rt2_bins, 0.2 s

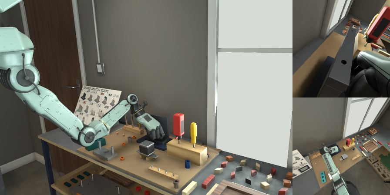R 722 -53 40, 20 3 -98, 7 -100 -2, 13, tips 23 32 128, 24 77 129, 8 53 85, -13 49 76. Base. Camera -171 -1035 641, 63 74 -26, 75 -66 -6

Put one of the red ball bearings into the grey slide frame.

0 128 128 132 128 128 128 233 128 128 128 128 129 128 128 128 126 128 128 127 128 128 128
